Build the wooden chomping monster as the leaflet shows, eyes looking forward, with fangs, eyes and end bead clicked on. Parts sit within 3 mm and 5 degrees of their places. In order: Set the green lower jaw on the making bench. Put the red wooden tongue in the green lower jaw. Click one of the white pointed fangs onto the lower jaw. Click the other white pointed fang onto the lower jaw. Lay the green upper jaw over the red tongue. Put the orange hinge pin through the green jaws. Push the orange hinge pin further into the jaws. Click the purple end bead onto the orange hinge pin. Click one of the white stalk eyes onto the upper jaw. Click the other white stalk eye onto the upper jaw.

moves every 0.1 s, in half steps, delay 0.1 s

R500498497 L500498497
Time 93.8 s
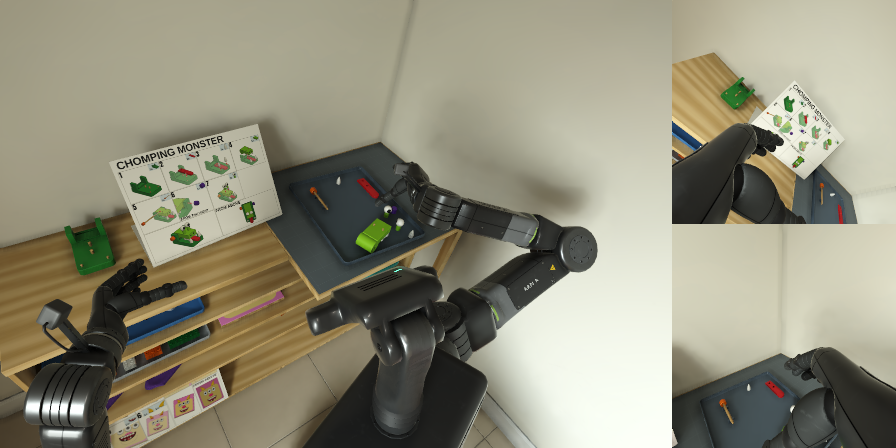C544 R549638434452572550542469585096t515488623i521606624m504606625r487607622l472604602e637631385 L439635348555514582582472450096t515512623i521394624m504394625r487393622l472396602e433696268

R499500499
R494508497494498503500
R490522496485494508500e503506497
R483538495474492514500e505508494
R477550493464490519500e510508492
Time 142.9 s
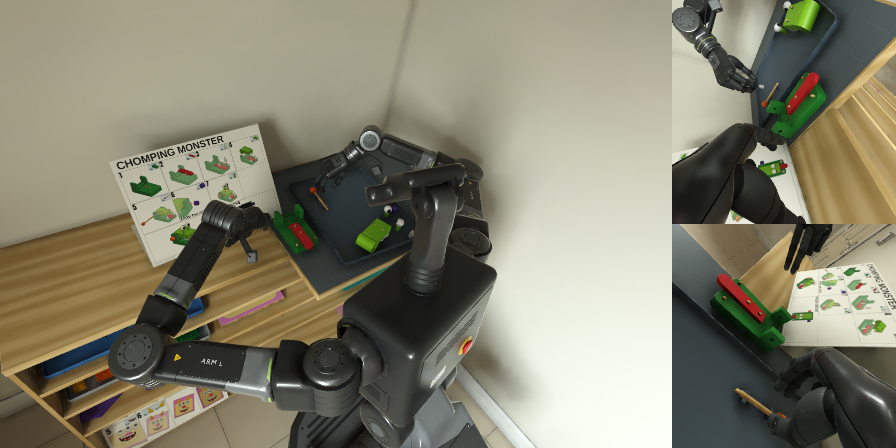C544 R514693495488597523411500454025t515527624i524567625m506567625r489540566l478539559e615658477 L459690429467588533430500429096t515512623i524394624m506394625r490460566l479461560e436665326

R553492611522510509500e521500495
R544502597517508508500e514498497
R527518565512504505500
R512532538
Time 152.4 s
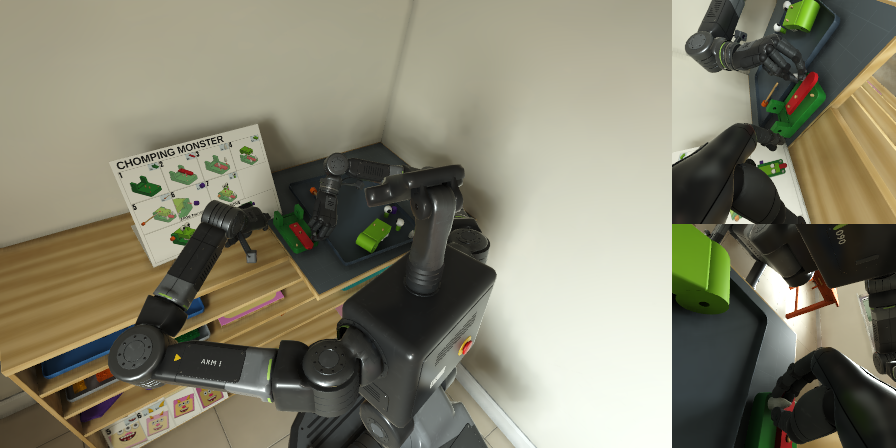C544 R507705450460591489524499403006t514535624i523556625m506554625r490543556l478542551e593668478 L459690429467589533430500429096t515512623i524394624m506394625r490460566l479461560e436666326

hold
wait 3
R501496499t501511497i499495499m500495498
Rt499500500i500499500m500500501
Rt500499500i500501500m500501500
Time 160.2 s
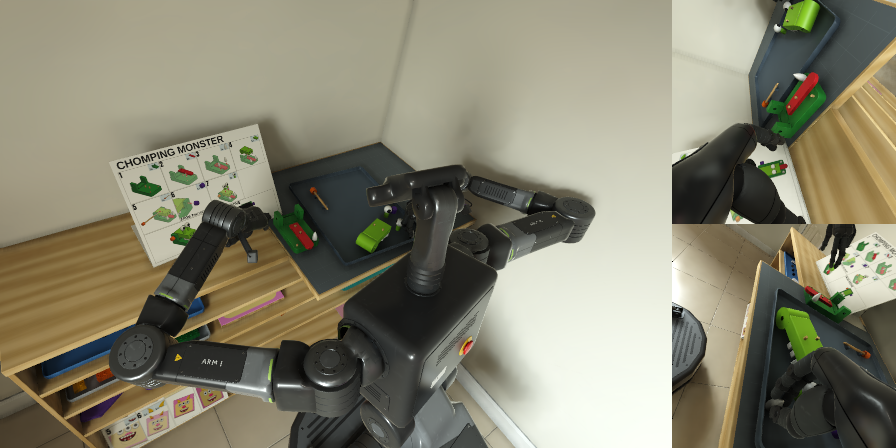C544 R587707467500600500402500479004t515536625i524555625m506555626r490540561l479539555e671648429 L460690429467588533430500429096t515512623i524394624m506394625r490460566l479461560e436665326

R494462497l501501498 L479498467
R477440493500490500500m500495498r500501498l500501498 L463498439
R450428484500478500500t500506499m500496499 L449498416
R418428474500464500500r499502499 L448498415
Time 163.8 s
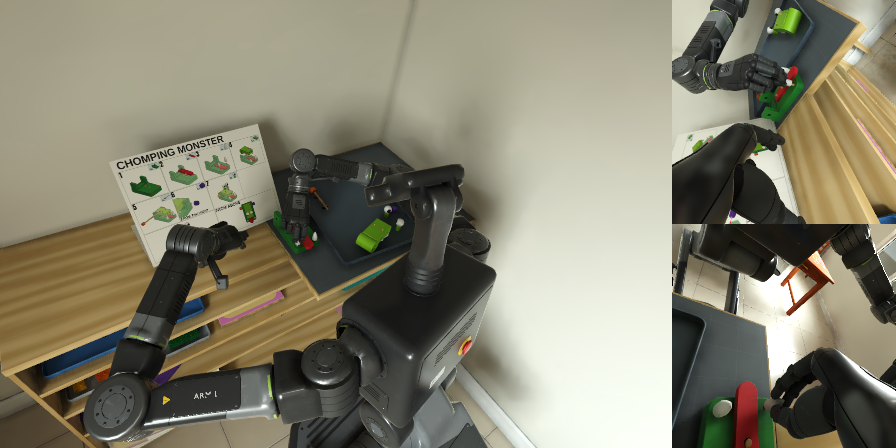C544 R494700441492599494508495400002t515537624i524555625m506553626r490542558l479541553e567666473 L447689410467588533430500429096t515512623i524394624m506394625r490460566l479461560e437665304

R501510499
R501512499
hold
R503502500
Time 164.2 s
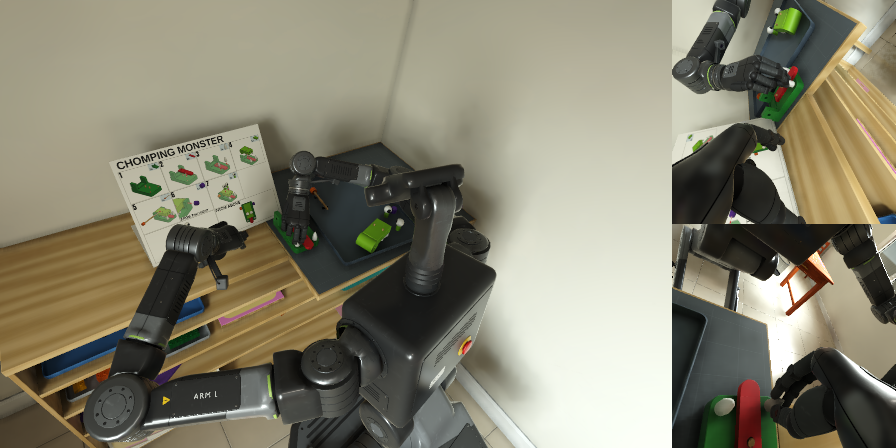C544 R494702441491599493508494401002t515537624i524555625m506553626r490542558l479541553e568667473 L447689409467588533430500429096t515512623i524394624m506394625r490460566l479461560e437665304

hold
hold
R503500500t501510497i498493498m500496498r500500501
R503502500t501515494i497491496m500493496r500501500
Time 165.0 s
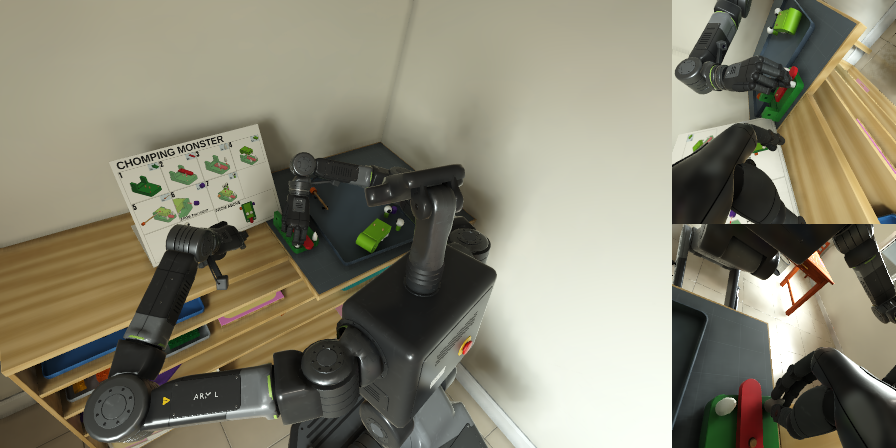C544 R494703441490599493508494401001t515537624i524554625m506552625r490543557l478542552e568668473 L447689409467588533430500429096t515512623i524394624m506394625r490460566l479461560e437665304

R501520501t502522491i497488495m500490495
R503520500r500500499
R503520500t502523491i497490496m500490494
hold
R504512501e501498501
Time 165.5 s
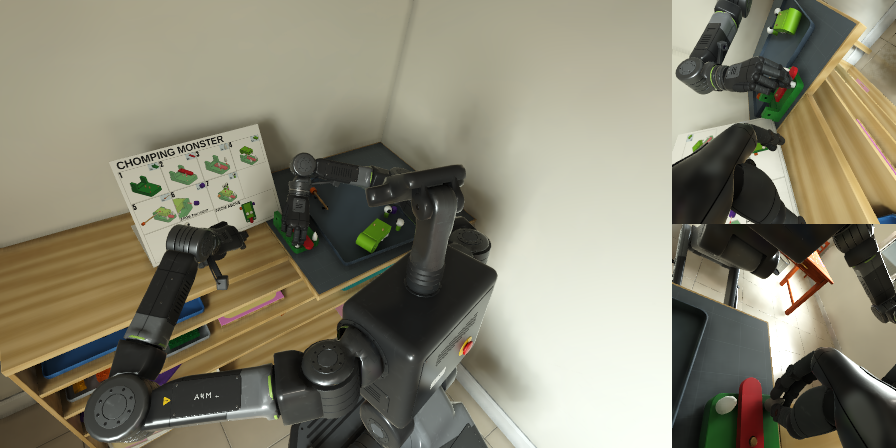C544 R494703441490599493508494401000t516538624i525554625m506552625r490543556l478542551e568668473 L447689409467588533430500429096t515512623i524394624m506394625r490460566l479461560e437665305

R506506500
R506498500 L503496500
R504492498
hold
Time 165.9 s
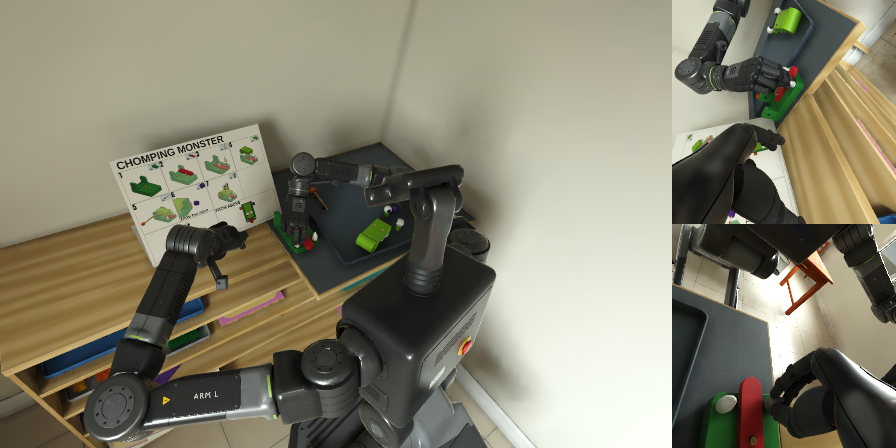C544 R494703441490599493508494401000t516539624i525555625m507553626r490543556l478542551e568667473 L447690410467589533430500429096t515512623i524394624m506394625r490460566l479461560e437666305

Rt501518493i497490496m498490495
Rt500514495i497491497m499491496
Rm499491495
Rt501510497i498494498m500498499
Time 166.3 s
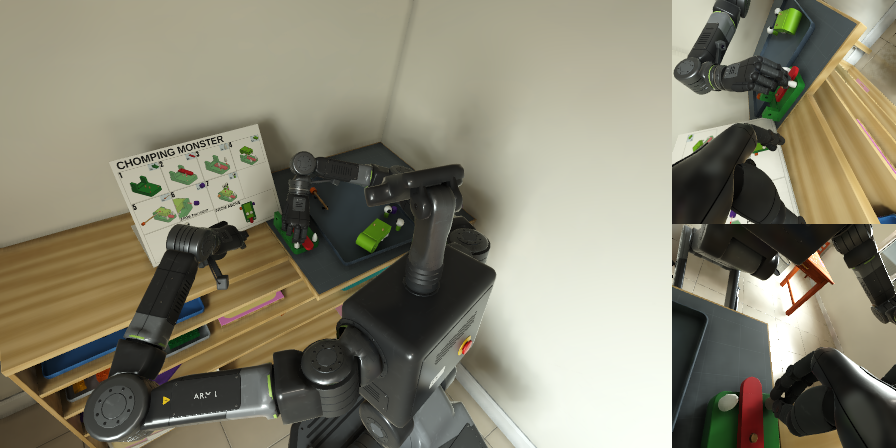C544 R494702441490599493508494401000t516542623i524554625m506547623r490543556l478542551e568667473 L448689409467588533430500429096t515512623i524394624m506394625r490460566l479461560e437665304

Rt500505499i499497499m500499500
Rt499500500i500500499m500500501
Rt500499500i500501500m500501500
Rt500498500i500502500m500502500
Rt500498499i500503500m500504500
Rt499497499i500504500m500504500
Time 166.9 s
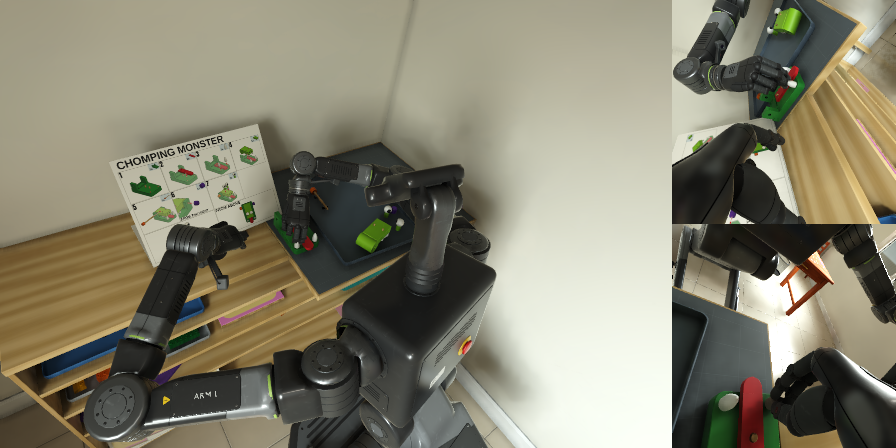C544 R494702441491599493508494401000t517540624i525555625m505548623r490543556l478542551e568667473 L448689410467588533430500429096t515512623i524394624m506394625r490460566l479461560e437665304

Rt499492500i501509500m500515501r500500503l500499503
Rt499492501i500509500m501517502r500499504
R503498500i499506500m501517502r500498507l501498506
Rt499497501i499501501m501505502l500499503
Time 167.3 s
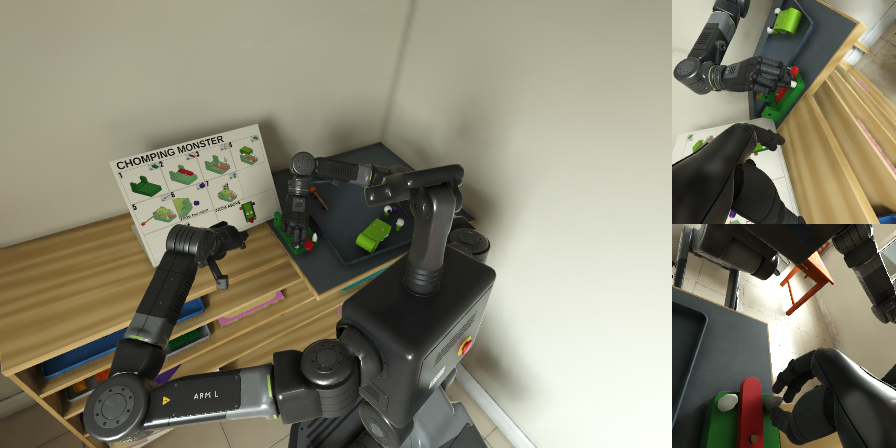C544 R494702441491599493508494401015t516533624i525564625m506563624r490542559l478541554e568667473 L447689409467588533430500429096t515512623i524394624m506394625r490460566l479461560e437665304

Rm500499501r499500503l500500503
Rt500499500m500496500r500500502l500500502
Rt500499500r500500502
Rm500499500
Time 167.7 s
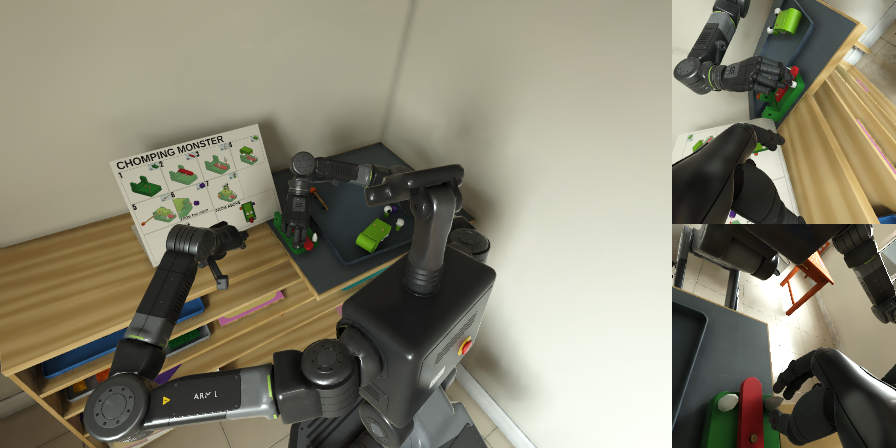C544 R494702441491599493508494401018t515531624i524564626m506564625r490541564l478540558e568667473 L447689409467588533430500429096t515512623i524394624m506394625r490460566l479461560e437665304

Rr500499501l500500501
R503494500t500497500i500503499m500503500r500499501
R506476500t500491500i500508499m500509500
R511456502501498501500t500486500i500514500m500514500l501499501
R533446508501492501500t500483500i500517500m500516500
R559448516500484503500t500482500i500517500m500517500
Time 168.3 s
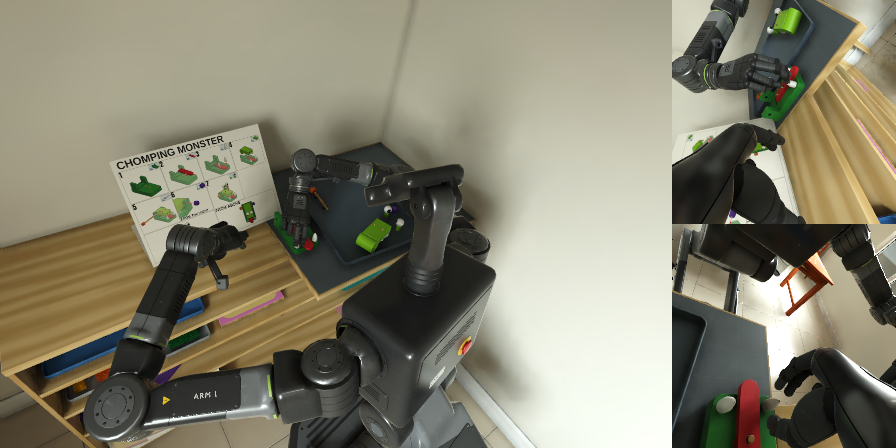C544 R495698441490599494509494401034t515523624i524571625m506572625r490540566l478540559e568665474 L447689409467588533430500429096t515512623i524394624m506394625r490460566l479461560e437665304

R590460525500476503500t500485500i500514500m500514500e562484518
R612470531500472503500e580488519
R623478534502468504500e590492517
R628482532500464506500e591498513
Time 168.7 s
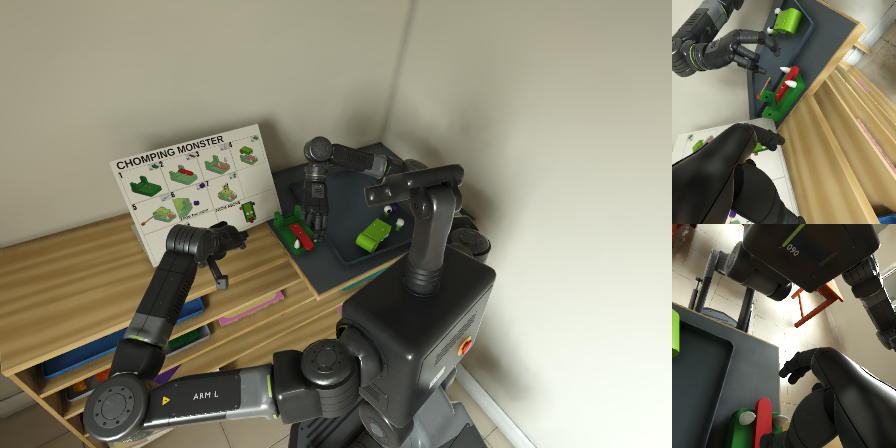C544 R509691446489599493522496403072t515504624i524590625m506590625r490540566l479539560e579662477 L447689409467588533430500429096t515512623i524394624m506394625r490460566l479461560e437665304

R626490531500458506500e592488508
R629498528500454503500e595478503
R629504525499450504500e598466497
R624506524499446504500e592460491
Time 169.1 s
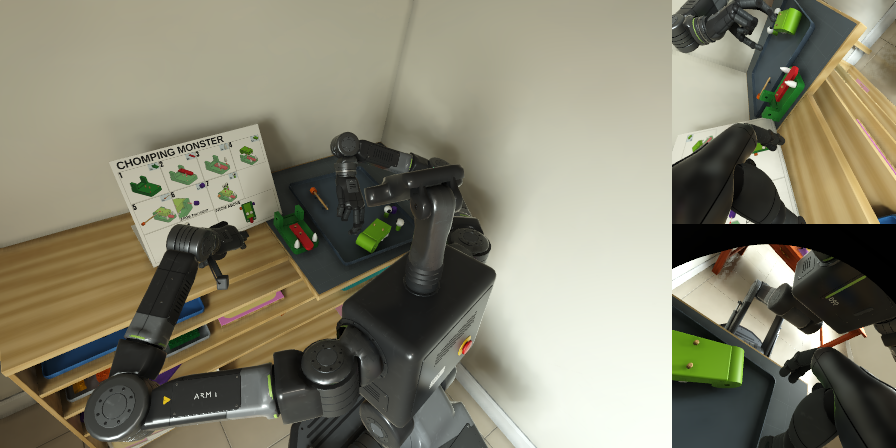C544 R532689452487599491546498411074t515502624i524591625m506591625r490540566l479539560e597660479 L448689410467588533430500429096t515512623i524394624m506394625r490460566l479461560e437665304

R603494529497446506500e572450489
R575480533499448504500e549424488
R550482532499458504500e531420487
R529506521499472501500e517448491
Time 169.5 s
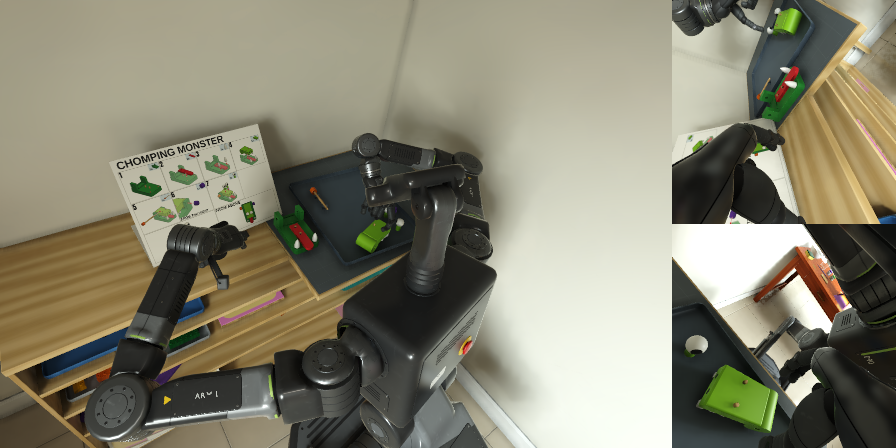C544 R552688458487598485573500432074t515502624i524591625m506591625r490540566l479539560e612650477 L448689410467588533430500429096t515512623i524394624m506394625r490460566l479461560e437666305

R516522509499486501500
R504520501
hold
hold
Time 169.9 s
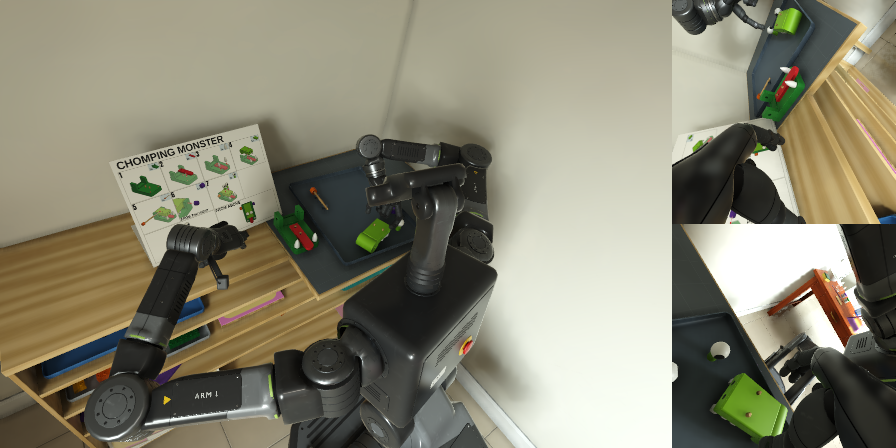C544 R556690460488598483581500442074t515502624i524591625m506591625r490540566l479539560e615644476 L448689410467588533430500429096t515512623i524394624m506394625r490460566l479461560e437665304

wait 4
R500498497
hold
hold
hold
R501522496
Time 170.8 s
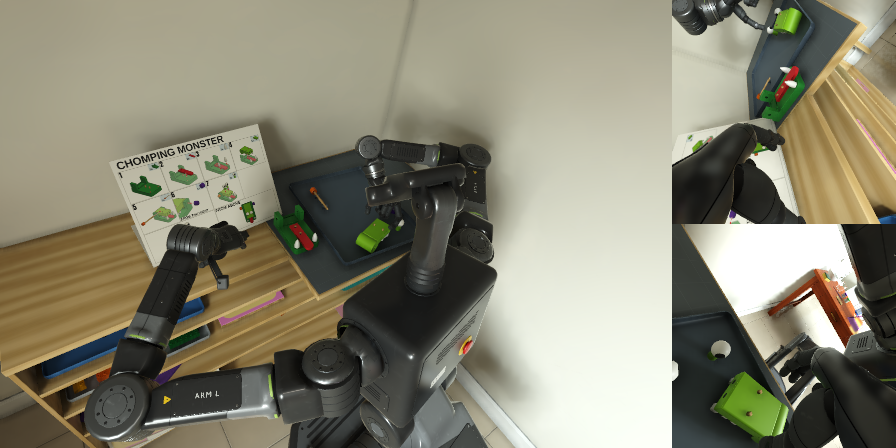C544 R556690460488598483581500442074t515502624i524591625m506591625r490540566l479539560e614644476 L448689410467588533430500429096t515512623i524394624m506394625r490460566l479461560e437665305

R500546494
R500558494
R498554496
R498542496
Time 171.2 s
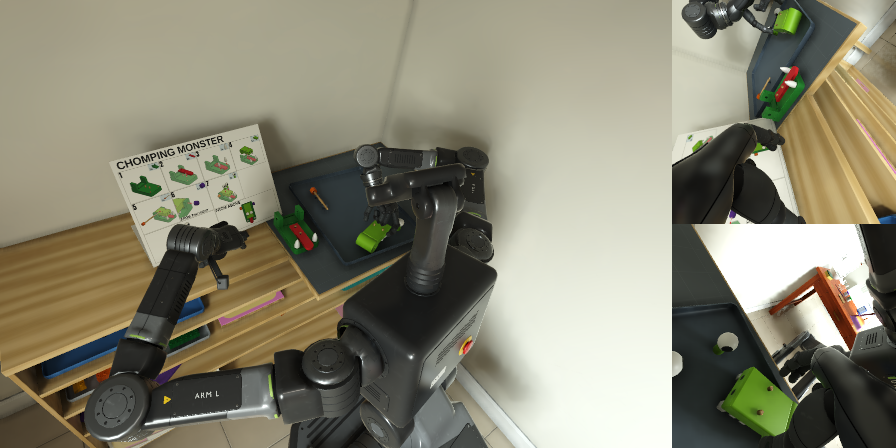C544 R555699460488598483581500442074t515502624i524591625m506591625r490540566l479539560e614647476 L448689410467588533430500429096t515512623i524394624m506394625r490460566l479461560e437665304

R498530496
R500514497
hold
hold
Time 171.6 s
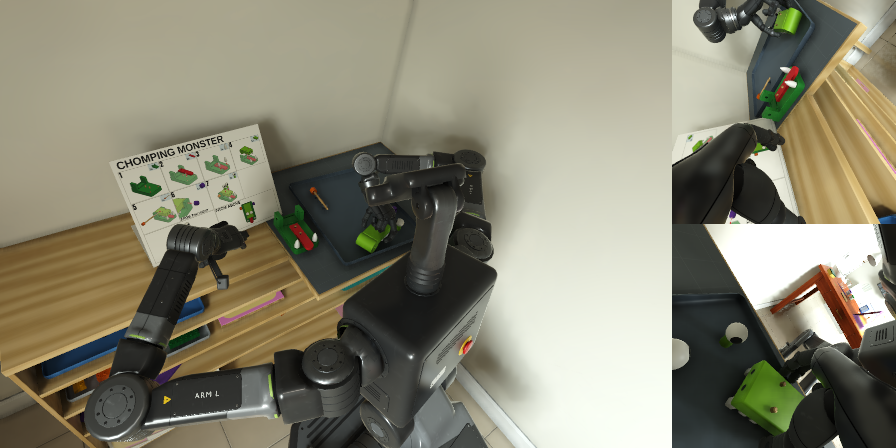C544 R555704459488598483581500442074t515502624i524591625m506591625r490540566l479539560e613650477 L448689410467588533430500429096t515512623i524394624m506394625r490460566l479461560e437665304

R501498499
hold
Rt500506500i500495500m500495500
hold
Ri500495500m500495500
Rt500505500i500495500m500495500
Rt500505500i500495500m500495500
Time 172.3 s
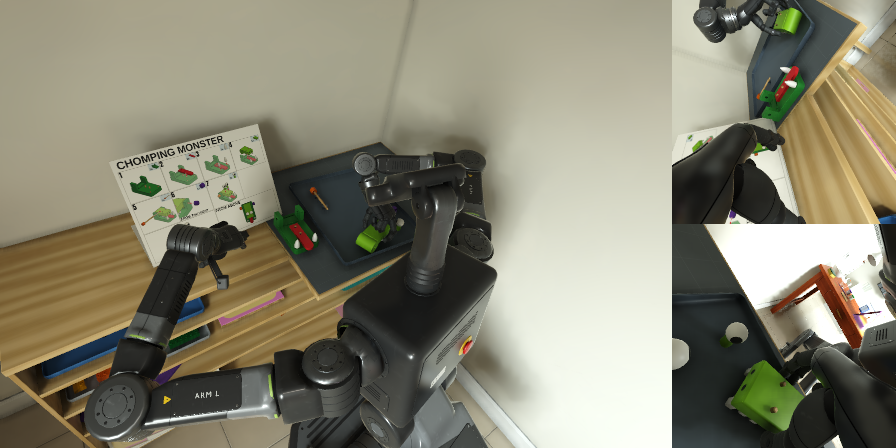C544 R555704459488598483581500442064t515507624i524586625m506586625r490540566l479539560e614650477 L448689410467588533430500429096t515512623i524394624m506394625r490460566l479461560e437665304

Ri500495500m500495500
Rt500504500i500495500m500495500
Rt500499500i499500500m500499500
Rt501508500i499497500m500497500r500500499l500500499
Rt501517498i499493499m500494498r500500497l500500497
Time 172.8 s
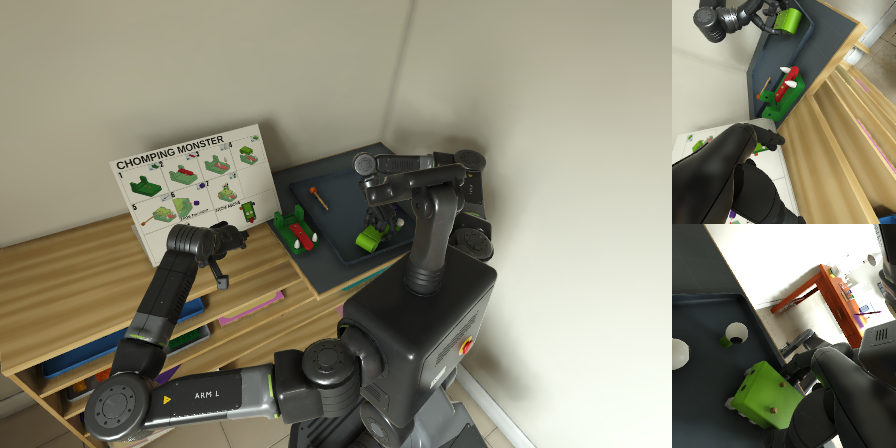C544 R555704459488598483581500442056t515510624i524581625m506581625r490540566l479539560e614650477 L448689410467588533430500429096t515512623i524394624m506394625r490460566l479461560e437665304

Rt501524497i499490499m500490498l501500497
Rt501522497i499490499r500500497
Rt501523497i499488499m499488498r500500497l501501497
Rt501522496
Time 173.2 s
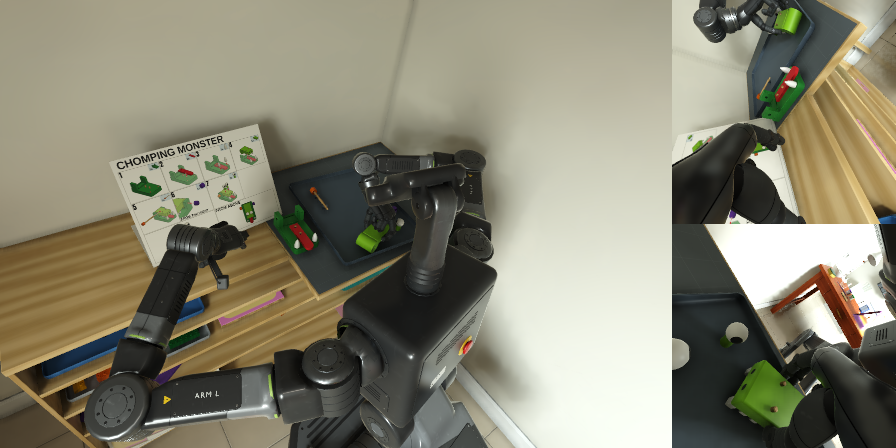C544 R555704459488598483581500442052t515513624i523581625m507581625r490540563l479539557e614650477 L448689410467588533430500429096t515512623i524394624m506394625r490460566l479461560e437665304

Rr500500497l500500498
Rr500500497l500500498
hold
R501494499
R499476499500502500500r500501498l500501498
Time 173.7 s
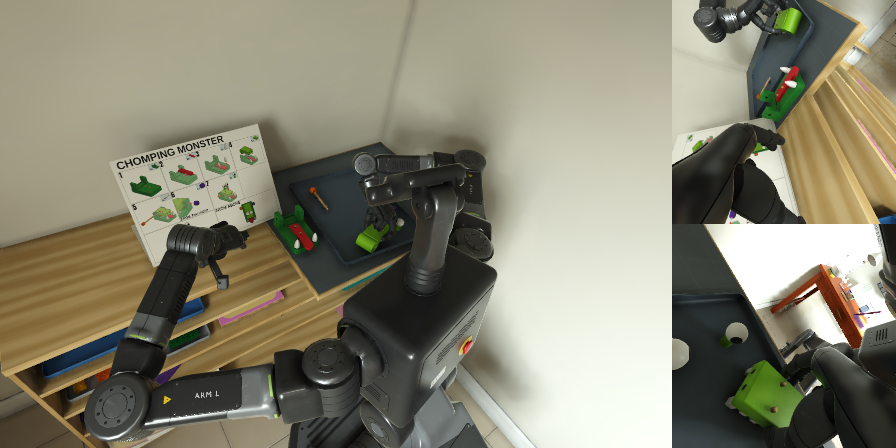C544 R555704459488598483581500442052t515513624i523580625m506580625r491540559l479540553e614650477 L448689410467588533430500429096t515512623i524394624m506394625r490460566l479461560e437665304

R493454499500508500500e496476499
R473444497500524500500e489474501
R452446497500542500500r499502499l500501499e482478502
R432460495500560500500e478488504
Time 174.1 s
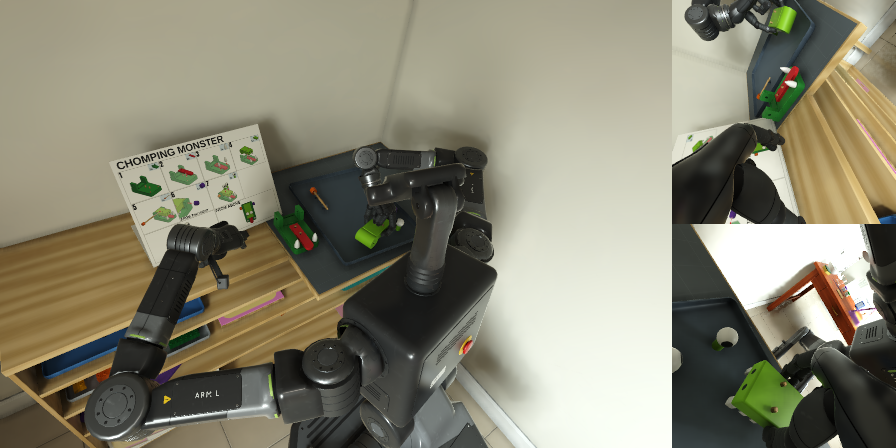C544 R554699459487598483579500439052t515513624i523580625m506580626r491540557l479541551e613646477 L448689410467588533430500429096t515512623i524394624m506394625r490460566l479461560e437665304

R419468497500572500500e475490504
R413476497500578500500e479488502
R413476497501580501500e483486501
R412476496501580501500
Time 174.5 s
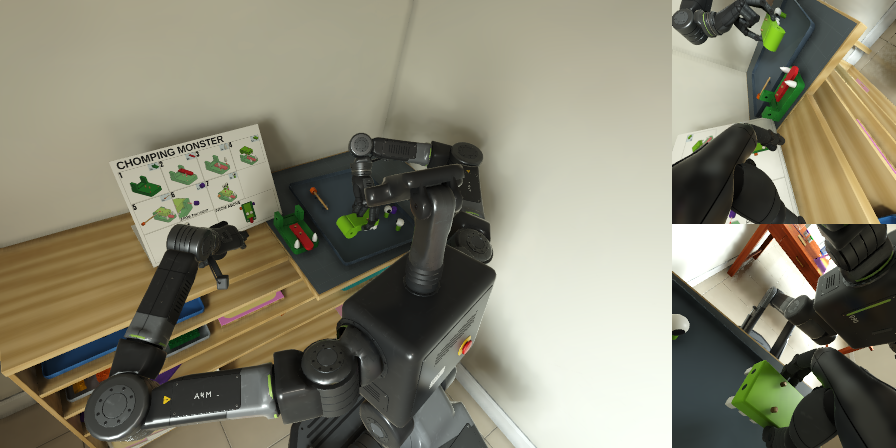C544 R541692459483598490550500413052t515513624i523580625m506580626r490542556l478542551e608644477 L448689410467588533430500429096t515512623i524394624m506394625r490460566l479461560e437666305

R412476496500580503500
R411478494500578503500
R412478496500578503500e484482499
R411478494501578501500e477474498
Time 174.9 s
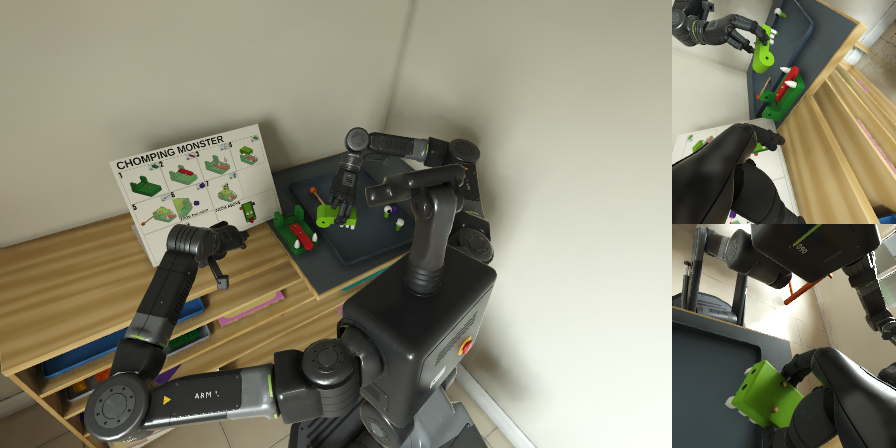C544 R524688459480598500500500400052t515513624i523580625m506580626r490542556l478542551e605642477 L448689410467588533430500429096t515512623i524394624m506394625r490460566l479461560e437665304

R411476494501578501500e474464496 Le500494500
R411476494501578501500e467460494
R412478496502578504500t500522496i500488498r500501500e461450489
R422490497502570504500
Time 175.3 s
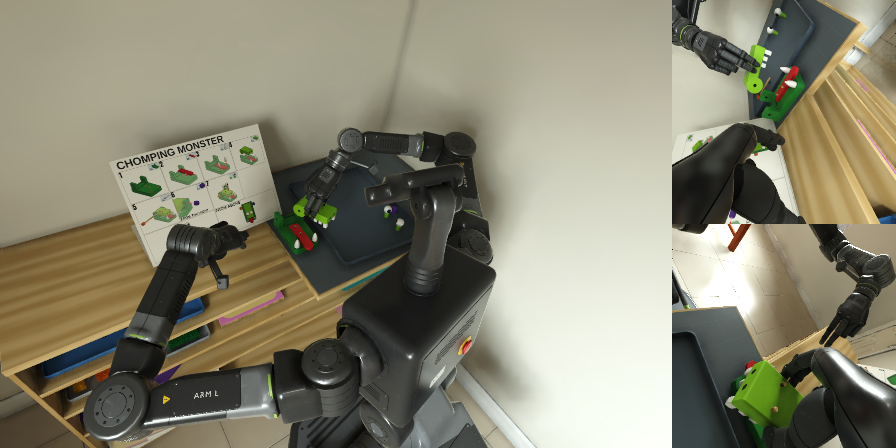C544 R505684458484598511445501416052t515513624i523580625m506580626r490542556l478542551e600636477 L448689410467588533430500429096t515512623i524394624m506394625r490460566l479461560e437665304

R435504497502556504500
R462524498501534501500
R483536498501516501500
R499528499501506501500
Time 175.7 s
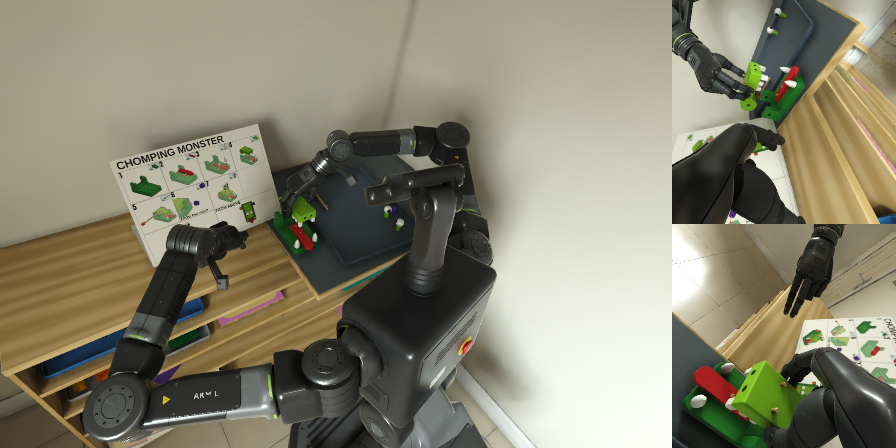C544 R492683458488598517419500441052t514513624i524580625m506580626r490543556l478542551e592629475 L447689409467588533430500429096t515512623i524394624m506394625r490460566l479461560e437665304

hold
hold
hold
hold
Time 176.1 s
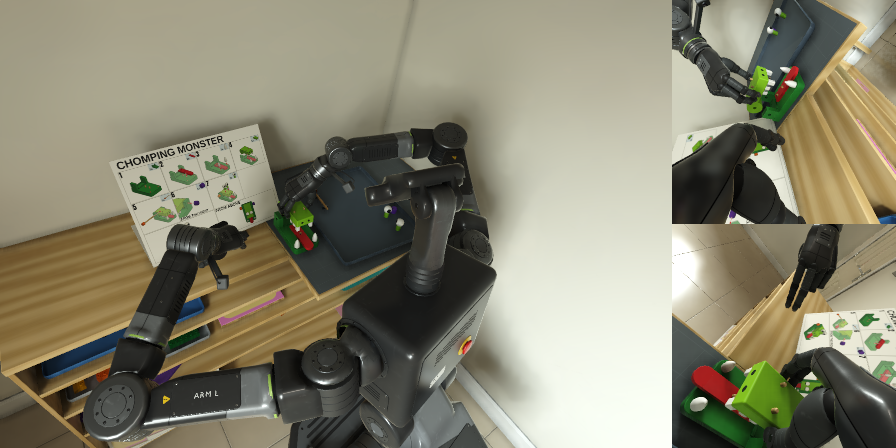C544 R491688458489598518416500445052t514513624i524579625m506580626r490543556l478542551e592629475 L448689410467588533430500429096t515512623i524394624m506394625r490460566l479461560e437665304

R501502499503502503500
R501508499504502504500
R501512499504502504500
R501514499
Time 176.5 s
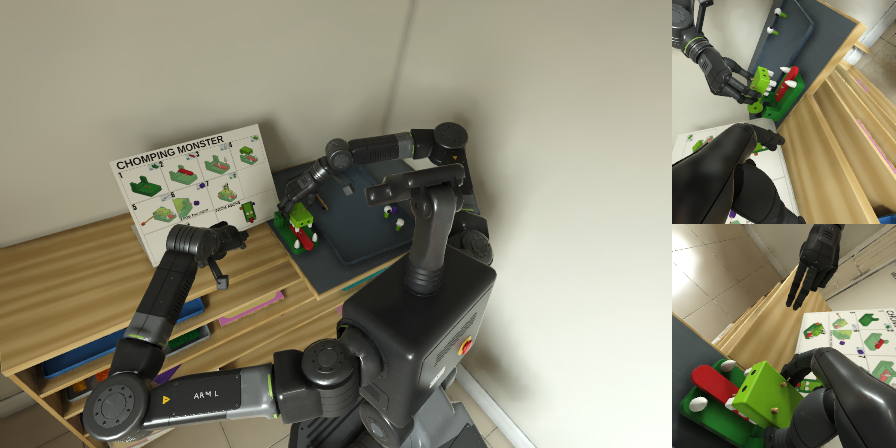C544 R491689458487597519416500446052t514513624i524579625m506580626r490543556l478542551e592629475 L448689410467588533430500429096t515512623i524394624m506394625r490460566l479461560e437665304

R501522499e494502500
R501530499t502523496i499489499m500489497
R501534499
R504534498
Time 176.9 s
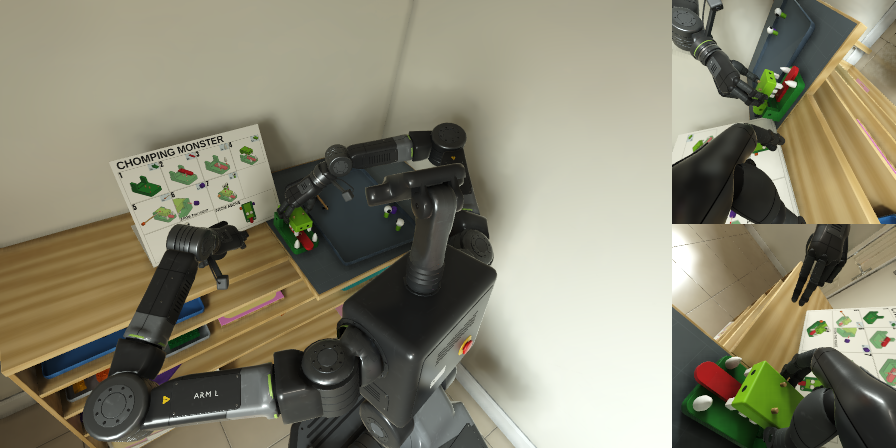C544 R491694458487597520416500446052t514513624i524580625m506580625r490543556l478542551e592630475 L448689410467588533430500429096t515512623i524394624m506394625r490460566l479461560e437664304

R503526500
R503518500
hold
hold
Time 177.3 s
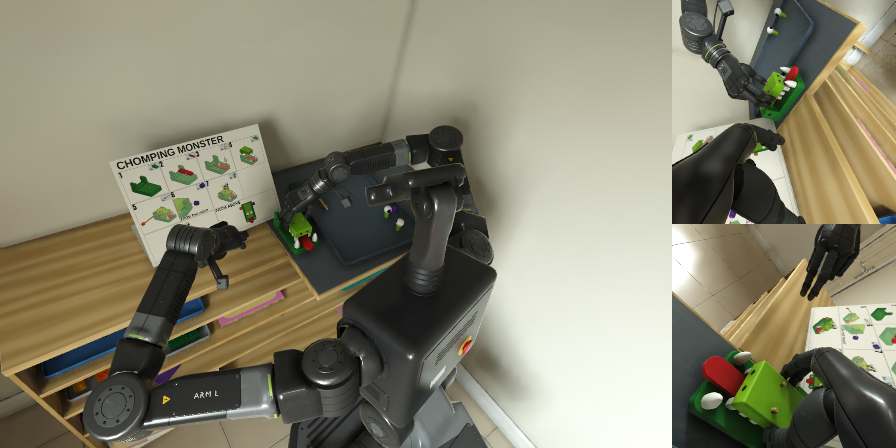C544 R491699458487597520416499446052t514513624i524580625m506580625r490543556l478542551e591632476 L448689410467588533430500429096t515512623i524394624m506394625r490460566l479461560e437665304

hold
R501498499t502517498i499492499m500491498
Rt501506500i500497500m500497500
Rt500499500i500501500m500501500
hold
Rt500499500i500502500m500502500
Rt500498500i500502500m500502500
Rt500495500i500506500m500506500r500499501l500499501
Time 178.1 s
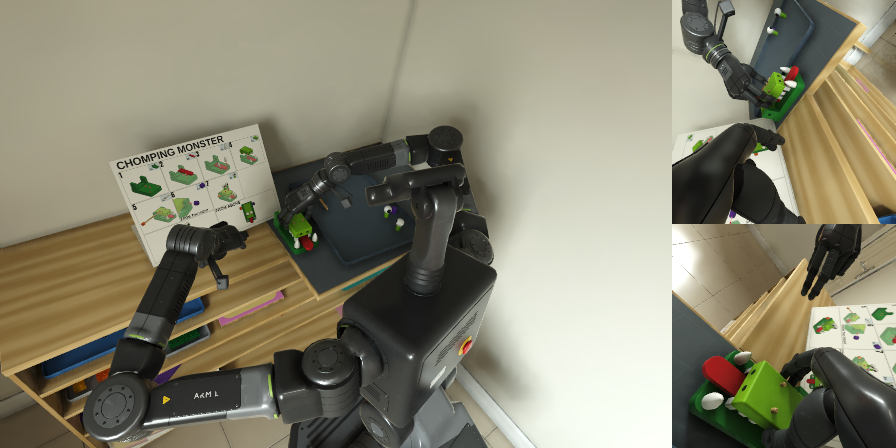C544 R491700458487597520416500446057t514510624i524582625m507582626r490543556l478542551e591633476 L448689410467588533430500429096t515512623i524394624m506394625r490460566l479461560e437665304

Rt500492500i500508500m500508500r500498504
Rt500494500l500499504
Rr500499507
Rt501500500l501499506
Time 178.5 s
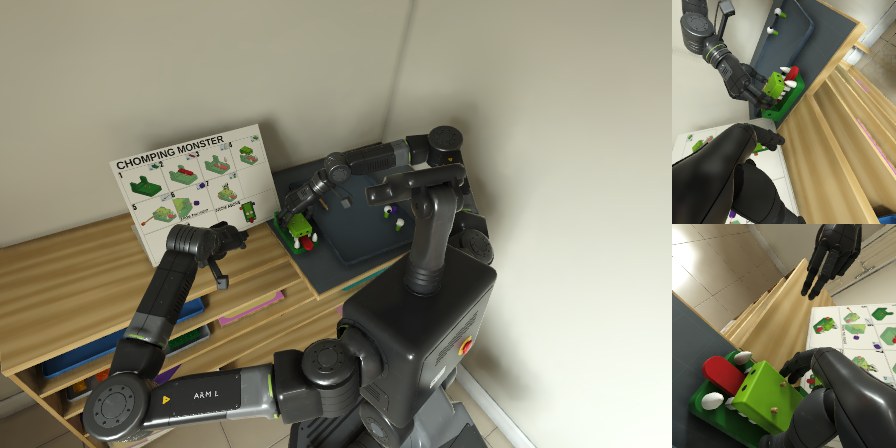C544 R491700458487597520416500446072t514503624i524590625m507590626r490541560l478540553e591633476 L448689410467588533430500429096t515512623i524394624m506394625r490460566l479461560e437665304

R501490499r500500504
R501480499r500500502l501499504
R501470499r500500502l500500502
R501468499
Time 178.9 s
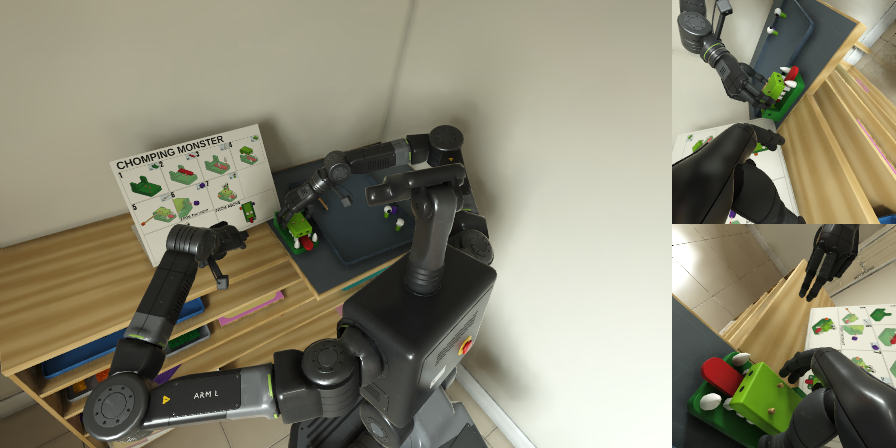C544 R491698458487597520416500446072t515503624i524590625m507590626r490540565l479539558e591632476 L448689410467588533430500429096t515512623i524394624m506394625r490460566l479461560e437665304

R501476499
hold
R503496500
Re497494497
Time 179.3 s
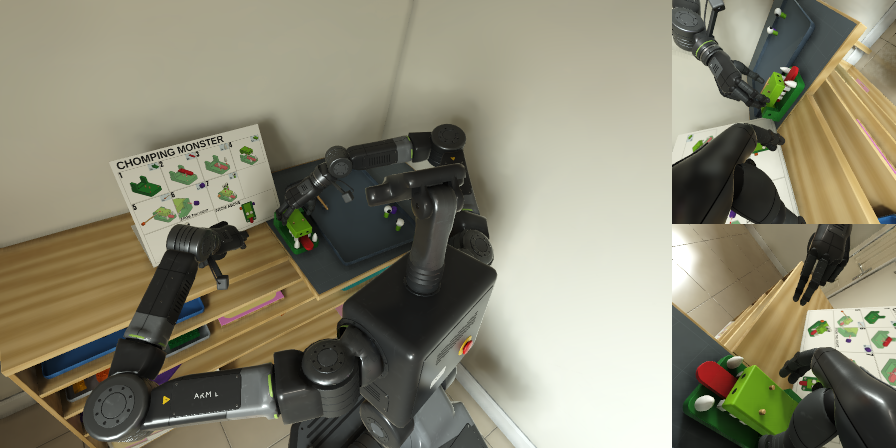C544 R491694458487597520416500446072t515503624i524590625m507590626r490540566l478539559e592631475 L448689409467588533430500429096t515512623i524394624m506394625r490460566l479461560e437665304

hold
hold
hold
R503476503t500505500i500495500m500495500
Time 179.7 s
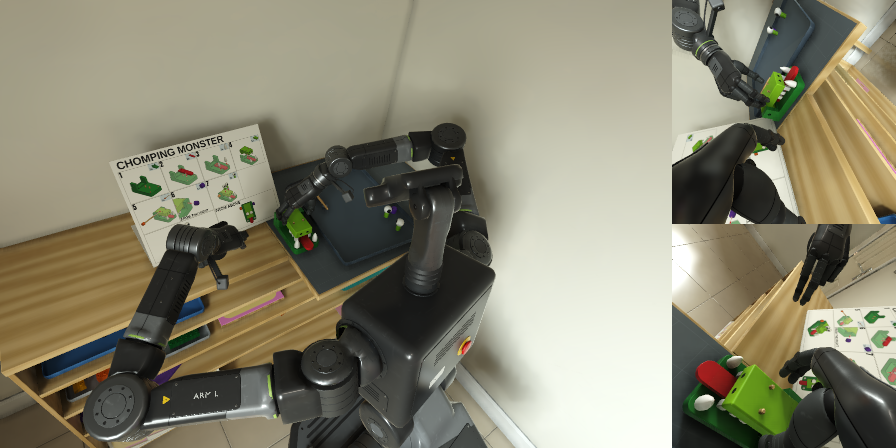C544 R491694458487597520416500446072t515503624i524590625m507590626r490540566l478539559e592630475 L447689410467588533430500429096t515512623i524394624m506394625r490460566l479461560e436665304

R508460512499500499500t500511500i500489500m500489500
R519456544494502497500t500512500i500488500m500488500
R535476575490502493500t500511500i500488500m500488500
R546492604484502491500t500510500i500488500m500487500e529534510
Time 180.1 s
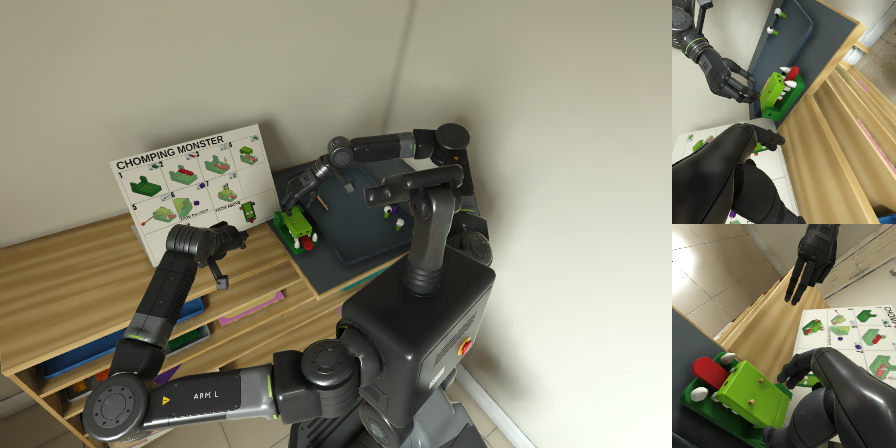C544 R493688463488598518416500446050t515514625i524579626m507579626r490540566l478539559e594630475 L447689409467588533430500429096t515512623i524394624m506394625r490460566l479461560e436665304

R549502615483502490500t500509500i500489500m500489500e520532508
R551504619483502490500t500509500i500494500m500494500e507528507
R551506617484502488500t500501499m500497499
R548510605485502489500t500508498i499494499m500494498r500500498l501500499
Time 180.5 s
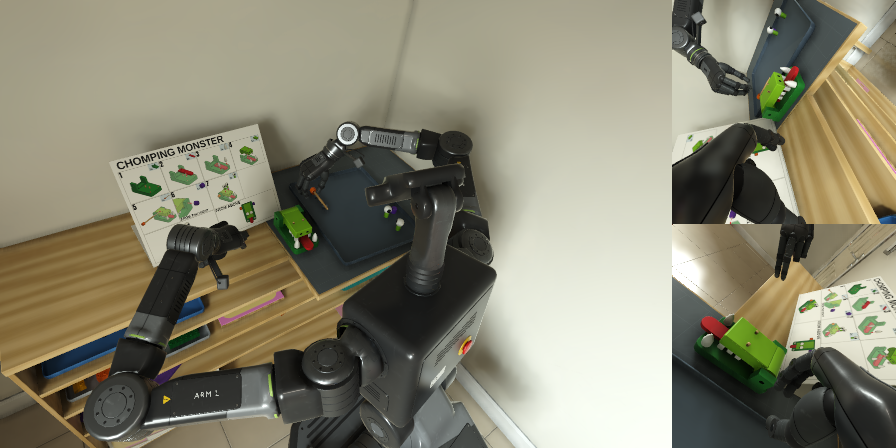C544 R502689484495600507415499447028t515525625i524567626m507567626r490540566l478539559e598636477 L448689410467588533430500429096t515512623i524394624m506394625r490460566l479461560e437665304

R540516587488502492500t500502500i500499500m500499500r500499500l501500500
R527530557494502495500t500507499i499497499m500497499r500500499
R511536526t500498501i500502500m500503501r500500501l500500501
R505528507500500497500t500499500
